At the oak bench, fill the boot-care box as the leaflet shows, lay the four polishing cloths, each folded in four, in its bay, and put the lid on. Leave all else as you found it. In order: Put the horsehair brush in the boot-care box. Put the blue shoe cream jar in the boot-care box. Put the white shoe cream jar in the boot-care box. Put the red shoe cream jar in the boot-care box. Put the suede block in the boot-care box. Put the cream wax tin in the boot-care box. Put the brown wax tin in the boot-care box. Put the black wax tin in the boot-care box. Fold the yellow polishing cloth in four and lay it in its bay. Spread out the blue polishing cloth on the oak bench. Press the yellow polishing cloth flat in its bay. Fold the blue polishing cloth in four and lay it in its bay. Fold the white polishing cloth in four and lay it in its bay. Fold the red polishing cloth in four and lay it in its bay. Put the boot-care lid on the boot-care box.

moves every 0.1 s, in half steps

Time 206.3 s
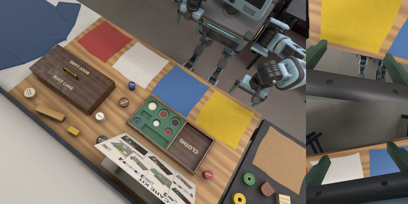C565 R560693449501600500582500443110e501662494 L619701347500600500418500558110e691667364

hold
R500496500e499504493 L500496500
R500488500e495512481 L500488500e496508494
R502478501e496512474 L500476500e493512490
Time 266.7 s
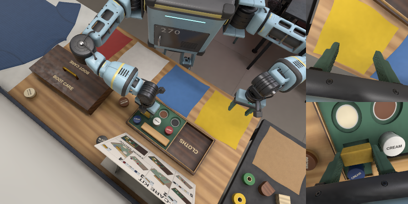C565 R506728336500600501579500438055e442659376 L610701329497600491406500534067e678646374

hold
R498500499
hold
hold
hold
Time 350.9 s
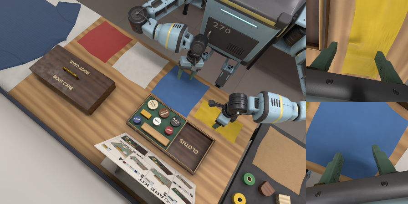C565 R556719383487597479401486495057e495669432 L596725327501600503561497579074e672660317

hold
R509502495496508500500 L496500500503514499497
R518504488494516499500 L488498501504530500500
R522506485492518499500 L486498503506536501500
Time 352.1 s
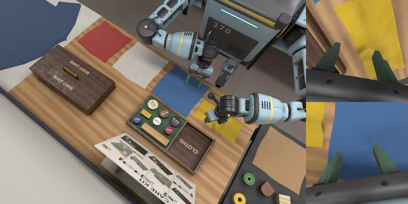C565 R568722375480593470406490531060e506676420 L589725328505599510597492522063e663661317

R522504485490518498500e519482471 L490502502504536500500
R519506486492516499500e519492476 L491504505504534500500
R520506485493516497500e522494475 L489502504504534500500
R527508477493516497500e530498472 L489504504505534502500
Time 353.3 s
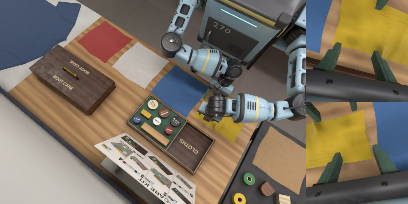C565 R590729354474590465418498558060e532674400 L583730334513598516585497448060e653663319

R526508474496504498500 L498506505504518502500
R514504489 L498502504502510501500
R503500497
hold
hold
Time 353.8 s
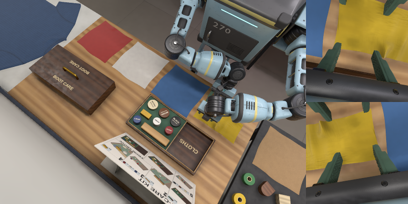C565 R594730350474590464419500559060e537675398 L583730335514598517580499441060e652664320

hold
B500505500
B500512500
B500520500
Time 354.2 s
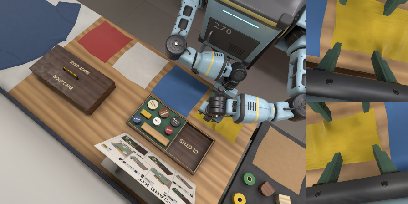C565 R596730349474590464419500559060e538675397 L586730334514598516580499441060e654664318

B500527500
B500529500
B500527500
B500523500
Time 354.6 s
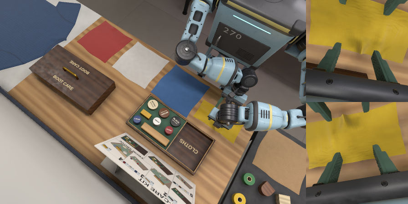C565 R607730341474590464419500559060e548675390 L596730326513598517581499441060e664664312

R497500501 B500517500
B500509500
hold
hold
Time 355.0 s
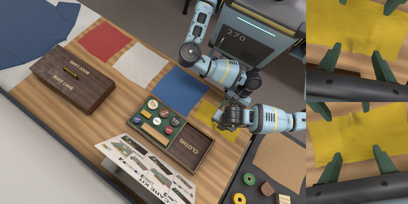C565 R610730339474590464419500559060e552675387 L599730324513598517581499441060e668664309

hold
hold
hold
hold
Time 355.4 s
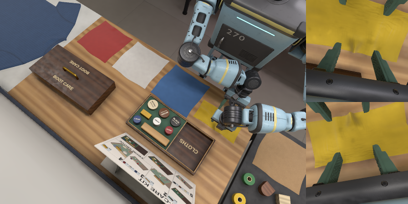C565 R609730339474590464419500559060e552675387 L599730324513598517580499441060e667664309

hold
R500508500 L499508502
R500516500 L499518502
R501522503 L499526502
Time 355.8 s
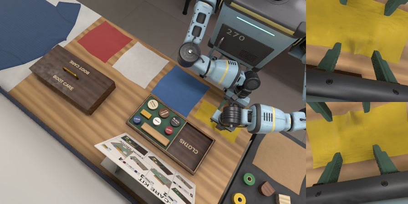C565 R609731340474590464419500559060e552676388 L599732325513598517581499441060e667665309

R501526503 L499530502
R501530503501500498500 L500532504
R501528503 L500530504499500502500
R499522502 L499524502
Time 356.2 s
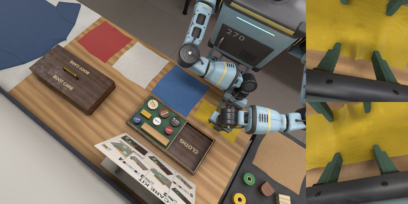C565 R610738340474590465419500559060e553679389 L599740326513598516580499441060e667669310

R499516502 L499516502
R500510500 L499508502
L500504500
hold
hold
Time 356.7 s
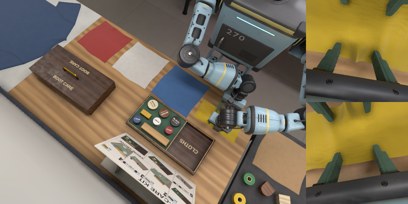C565 R609740340474590464419500559060e553680389 L598741325513598516581499441060e667670311

hold
R500500500 L500502500
R498502499 L500504500
R499504497 L501506503
R499506497 L501506503
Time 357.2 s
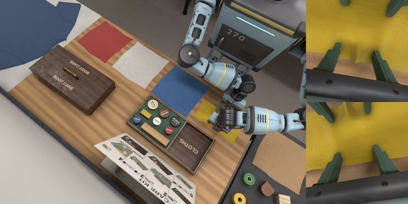C565 R609740340474590464419500559060e553680389 L598742326513598516581500441060e667670311

L502506501
R498504499
R496506498
hold
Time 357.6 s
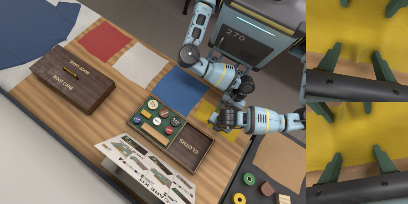C565 R609741340474590464419500559060e553681390 L598742326512598516581500441060e667670311

R499502497
hold
hold
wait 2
R498504499502500501500 L502504501502502501500
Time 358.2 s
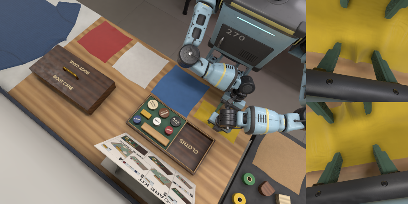C565 R609741339474590465419500559060e553681389 L598742326512598516581500441060e667670311

hold
hold
hold
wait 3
R498504499
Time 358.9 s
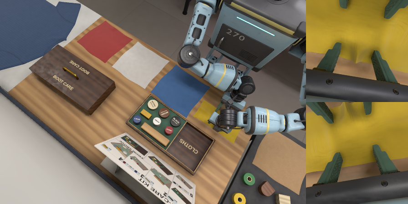C565 R609741339474590465419499559060e553681389 L598742326512598517580501440060e667670311

R498504499499500502494 L500506500501500498494
hold
hold
R498506499 L502504501500498500500
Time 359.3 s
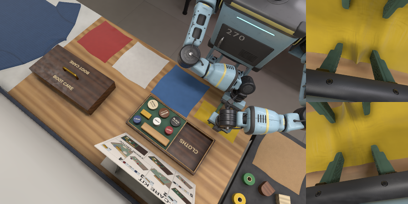C565 R609741339473590465420499559054e554681389 L598742326512598517580501440054e667670311

R498506499500500500495 L502504501500498500495
hold
R500504500 L503506499
hold
R500506500501500498494 L503504499500500500494
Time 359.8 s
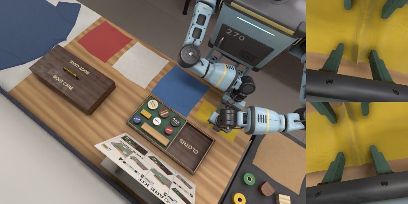C565 R609741339473590465420499559044e554681389 L598742326512598517580501441044e667671311

hold
L500506500
hold
R500504500500500500495 L500504500501500498494
hold
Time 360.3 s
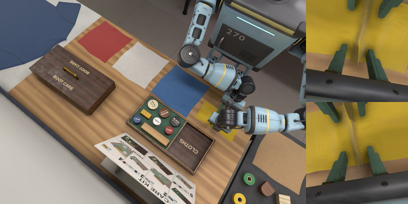C565 R609741339473590465420499559038e554681389 L598742326512598517580501441038e667671311

L503506499
R500506500
R500506500500500500494 L501504498500500500495
hold
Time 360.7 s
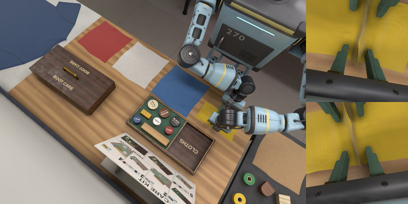C565 R609741339473590465420499559033e554681389 L598742326512598517580501440033e667671311

L503506499
hold
R500504500503500499494 L501506498500500500494
hold
R499506497
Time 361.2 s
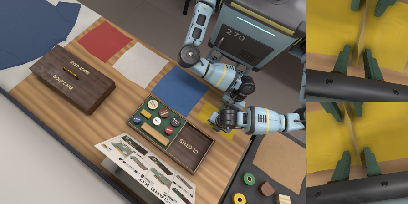C565 R609741339473590465420499560027e554681389 L598742326512598517580501440027e667671311

R499506497500500500500
R500504500500500500495 L503504499501500498495
hold
R498506499 L500506500500500500500
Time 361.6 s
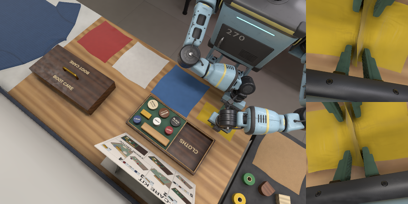C565 R609741339473590465420499560022e554681389 L598742326512598517580501440022e667671311

hold
R500506500500500500494 L503506499500500500494
hold
hold
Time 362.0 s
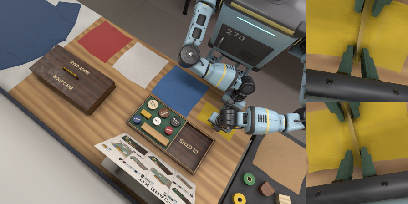C565 R609741339473590465420499560017e554681389 L598742326512598517580501440016e667671311

hold
R500506500500500500494 L500504500500500500494
hold
L503506499
R500504500
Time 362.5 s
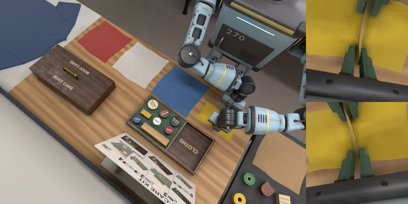C565 R609741339473589465420499560011e554681389 L598742326511598517580501440011e667671311

R500504500503500499494 L503506499501500498495
R500506500503500499495 L503506499501500498495
hold
R500506500500500500500
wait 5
L501504498
hold
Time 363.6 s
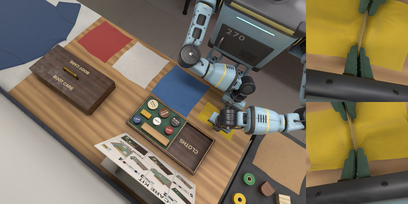C565 R609741339473590465420499560004e554681389 L598742326512598517580501440003e667671311

L503506499
hold
R500504500
hold
R498506499
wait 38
R500502500 L501502498
hold
hold
hold
hold
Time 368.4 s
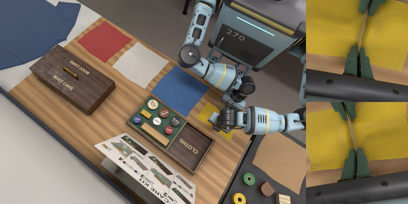C565 R609741339473590465420499560004e554681389 L598742326512598517580501440003e667671311

R500484500 L500484500
R498464499 L500464500
R498444499 L500444500
R498436499 L500436500500498500500
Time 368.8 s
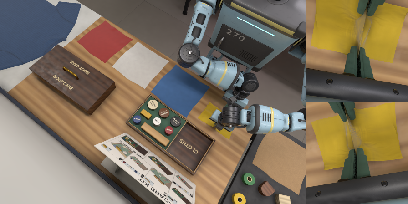C565 R609732339473590465420499559003e552678388 L598733326512598517580501440003e668668310

R498432499500496500500 L499430497500494500500
R495432498500490500500 L500432496500490500500
R491432496500484500500 L500432491500484500500e508462492
R487434494500478500500 L499434488500478500500
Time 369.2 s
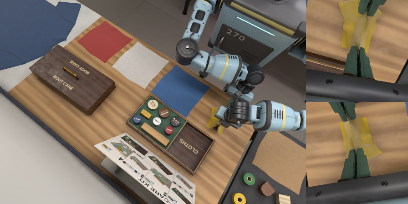C565 R608719339476590463416499554003e549670387 L598720325510598518584501446003e670660308

R480442491499472502500 L492442483500472500500
R471456485499470502500 L487456479500470500500
R465468480498466504500 L482468477499468502500
R462482477498466504500 L482482477498466504500
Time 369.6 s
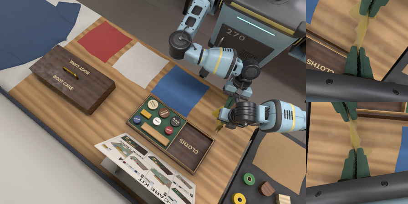C565 R602708336484589458406498533003e540662390 L596709320505598519594501467003e670655307

R458490475498466504500 L480490476498464505500
R457494474496466505500 L478492475496464505500
R457496474496466505500 L476494474497466503500
R455496474498464505500 L475496472496466505500
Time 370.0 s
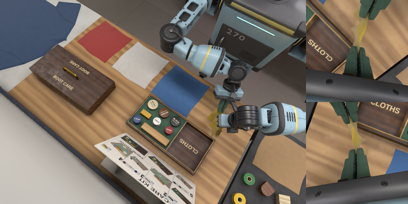C565 R592706330493588453400496507003e530659396 L591707315497598517600504493003e670655307

R455494474498466504500 L475496472496466505500e494492499
R455494474497466503500 L475496472498466505500e492490499
R457496474496464505500 L474496474498466505500
R457496473498466505500 L475496472496466505500
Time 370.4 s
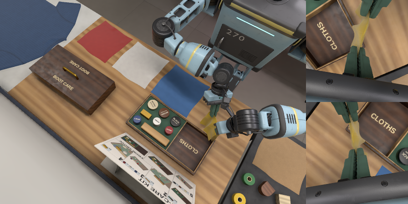C565 R581705324504587451403492477003e522657402 L585706308489599513597508522003e668654307

R455498469497468507500 L472496468495468507500
R451500463495470511500 L470498465496470509500
R449500458494472513500 L466500463494472513500
R448500453493472512500 L464500462493472512500
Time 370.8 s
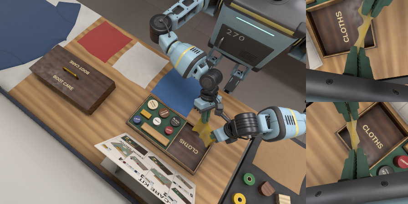C565 R570705315509586449411484457003e519656405 L577705300479598505589516543003e666654308

R448502453493472512500 L462500462493472512500
R448502453494472513500 L462500462492474514500
R448502453494472515500 L462500462492474514500
R449502452492472514500 L465502461493472512500e482498505
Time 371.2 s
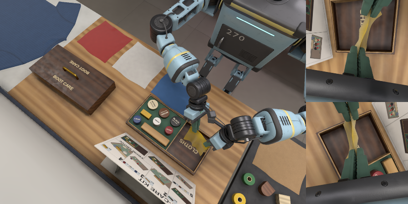C565 R559705305512584447425473440003e519656405 L569705292470595495576527560003e662655309

R451504452493472512500 L467504461493472512500e482498505
R453508453494472515500 L467506461492472514500e482504505
R455518454494478515500 L467518460492478514500
R460526456493484512500 L467524460493484512500
